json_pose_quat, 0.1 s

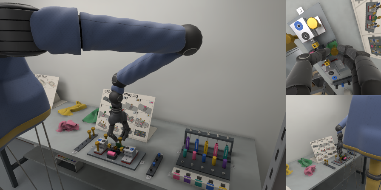R 500 -249 887, -1 0 -100, 86 -50 -1, 19, tips 0 -21 177, 15 20 178, -15 20 178. Base. Camera -276 -783 1543, 83 40 -38, 42 -91 -3
{"arm": {"position": [0.500, -0.249, 0.887], "rotation": [0.001, -0.867, -0.498, 0.004], "gripper": 0.019, "thumb": [0.000, -0.021, 0.177], "index": [0.015, 0.020, 0.178], "middle": [-0.015, 0.020, 0.178]}, "base": [0.000, 0.000, 0.000]}

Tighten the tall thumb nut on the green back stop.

{"arm": {"position": [0.501, -0.248, 0.888], "rotation": [0.001, -0.913, -0.407, 0.002], "gripper": 0.005, "thumb": [0.000, -0.008, 0.171], "index": [0.015, 0.011, 0.174], "middle": [-0.015, 0.011, 0.175]}}
